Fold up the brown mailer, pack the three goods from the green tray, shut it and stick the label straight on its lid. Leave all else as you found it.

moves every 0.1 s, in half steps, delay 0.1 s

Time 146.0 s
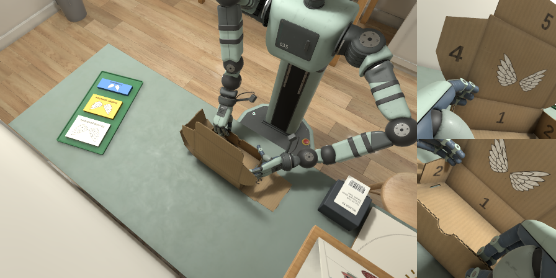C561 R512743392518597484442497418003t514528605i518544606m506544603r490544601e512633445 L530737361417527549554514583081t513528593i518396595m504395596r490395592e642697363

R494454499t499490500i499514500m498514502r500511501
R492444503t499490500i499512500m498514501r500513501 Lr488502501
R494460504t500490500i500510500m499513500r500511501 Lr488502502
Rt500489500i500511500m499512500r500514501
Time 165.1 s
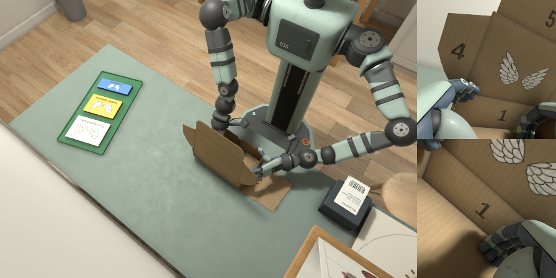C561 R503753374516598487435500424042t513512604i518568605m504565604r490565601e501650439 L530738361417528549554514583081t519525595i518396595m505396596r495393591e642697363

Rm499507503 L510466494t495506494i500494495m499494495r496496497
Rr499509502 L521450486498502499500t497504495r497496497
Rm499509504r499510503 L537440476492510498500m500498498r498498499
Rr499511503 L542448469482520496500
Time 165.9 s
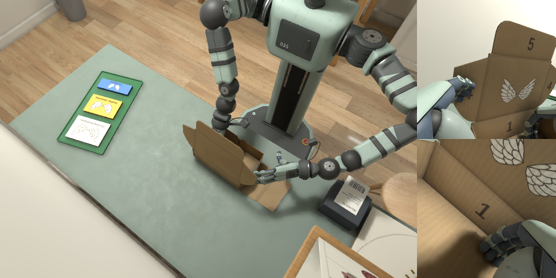C561 R503753375515598487435500424042t513512604i518568605m503566605r489566603e501650439 L542725352434547559574527561081t513531588i518390589m504389591r489389588e651684364

L519502467455544487500
Rr499512500 L519502467453544486500r500499499
Rm500511502 L518502469455544487500
L518502469455544487500
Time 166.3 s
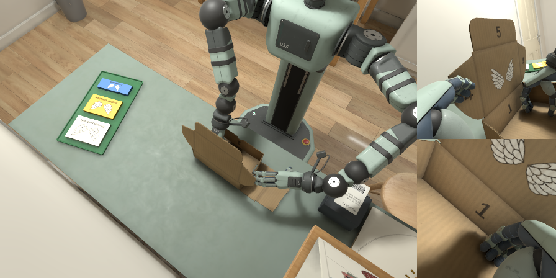C561 R503753375515598487435500424043t513512604i518568605m503566605r490568602e501650439 L547727345459572556591535523081t513531588i518390589m504389591r489389588e643677362

L518502469455544487500
Rm500512503 L517504470455544487500
Rr498510501 L519504471453544486500
L516502477463536489500
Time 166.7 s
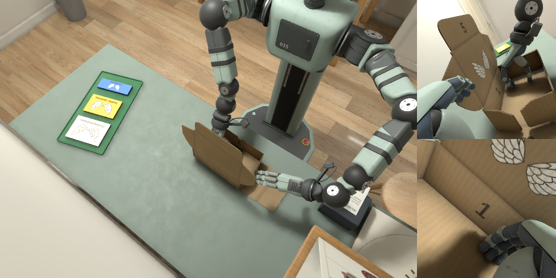C561 R503753375515598487435500424043t513512604i518568605m503566605r490569602e501650439 L552728338481591538594527481081t513531588i518390589m504389591r489389587e632668361

Rm500513503 L506502487481518493500
hold
Rr498509501
Rm500514503
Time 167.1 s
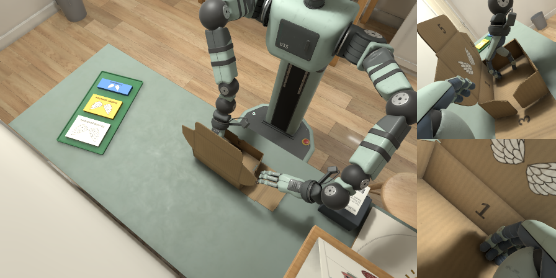C561 R503753375515598487435500424043t513512604i518568605m503566605r490569602e501650439 L554728335489596527592520467081t513531588i518390589m504389591r489389587e626663362

hold
Rr498508501
L496502500
Rm500515503
L496502500
Rr498507501
hold
Rm501516503
Rr499506501 Lt500499502i499502502m500505502r500501501
Lt501494507i497508508m499530507r500518508
Lt501487511i496516512m500560494r500554505
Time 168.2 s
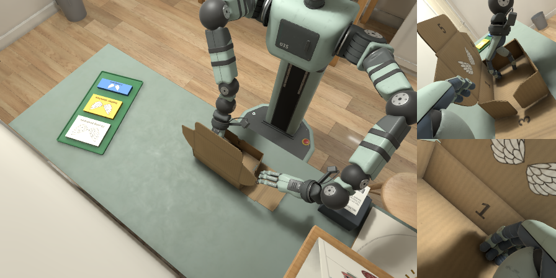C561 R503753375515598487435500424043t513512604i518568605m503567605r489569602e501650439 L554729336489595527592520467081t513531589i518390590m504390591r489389588e626663362

Rm501517503 Lt502483512i496519512m502563475r501572480
Rr498505501 Lt502486508m502542468r502556462
Lt501491504r502525467
Rm500518503 Lt498496502r501505484
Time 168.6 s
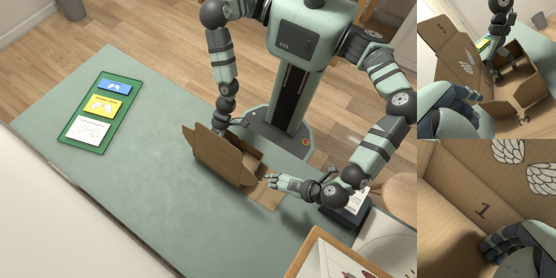C561 R503753375515598487435500424043t513512604i518568605m503567605r490569602e501650439 L554729336489595527592520467069t515515602i513408603m505458574r490461575e626663362

Lm500502495r501501494
Rr498504501 L496502500500498500500r500500496
L491508505506480496500
L487516509514458494500
